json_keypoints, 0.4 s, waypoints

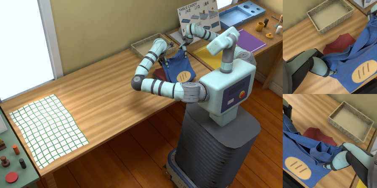R 456 -82 155, -60 24 -76, 79 4 -61, 2, tips 12 26 106, 21 40 105, 6 42 106. L 447 82 155, -58 -30 -76, -79 -4 62, 3, tips 13 -27 105, 17 -44 106, 4 -42 106. Base. Camera -607 1173 1491, 52 -44 -73, -60 -80 6
{"right": {"points": [528.0, -111.3, 245.8, 446.9, -82.7, 161.4, 464.2, -81.8, 147.9], "thumb": [11.5, 26.2, 105.9], "index": [20.8, 39.5, 104.7], "middle": [5.6, 42.2, 105.8]}, "left": {"points": [516.4, 118.2, 245.6, 437.9, 81.7, 161.7, 455.9, 82.5, 147.6], "thumb": [12.7, -27.2, 105.5], "index": [16.7, -43.5, 105.9], "middle": [4.0, -42.1, 106.3]}, "base": [0.0, 0.0, 0.000]}

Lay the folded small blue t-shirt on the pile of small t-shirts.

{"right": {"points": [572.5, -109.5, 196.7, 476.7, -81.5, 129.4, 489.6, -80.8, 114.2], "thumb": [15.2, 53.1, 95.7], "index": [15.8, 28.7, 99.3], "middle": [4.1, 34.4, 101.9]}, "left": {"points": [560.9, 120.5, 196.3, 467.8, 82.9, 129.8, 480.7, 83.5, 114.5], "thumb": [15.0, -51.4, 96.4], "index": [16.3, -27.8, 99.0], "middle": [4.2, -33.6, 102.1]}, "base": [0.1, 0.0, 0.000]}
